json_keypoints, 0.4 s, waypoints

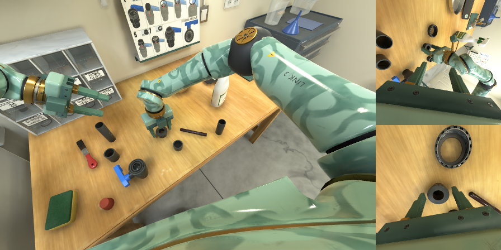R 479 -9 29, -1 1 -100, 26 -97 -1, 65. L 490 146 222, 0 -79 -62, 4 -62 79, 56. Base. Head -17 54. Camera 129 -21 532, 56 -17 -81, -30 -96 0
{"right": {"points": [480.0, -9.5, 148.9, 467.8, 32.1, 29.3, 489.7, -49.7, 28.6]}, "left": {"points": [491.0, 240.8, 296.3, 491.9, 122.9, 252.0, 489.0, 170.0, 192.2]}, "base": [0.0, 0.0, 0.000], "head": [-0.301, 0.949]}

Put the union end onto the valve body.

{"right": {"points": [479.7, -9.4, 158.0, 469.9, 23.6, 38.3, 487.1, -40.8, 37.7]}, "left": {"points": [492.8, 238.2, 298.5, 493.9, 119.9, 255.3, 489.6, 166.5, 195.1]}, "base": [0.0, 0.3, 0.000]}
